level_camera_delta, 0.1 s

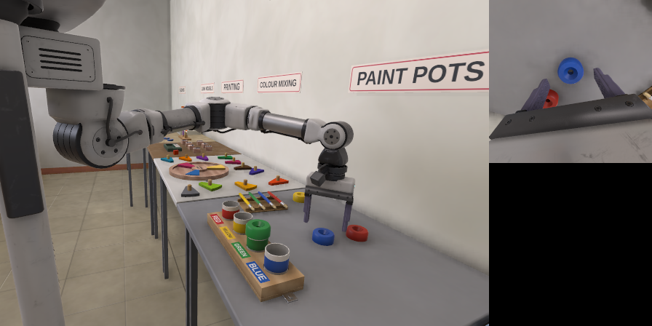R 222 296 633, 0 100 0, -90 0 43, 85. Base. Camera 1130, 1 23 97, 100 -5 0

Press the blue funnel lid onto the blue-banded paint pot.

R500510501500500500500 B500500500
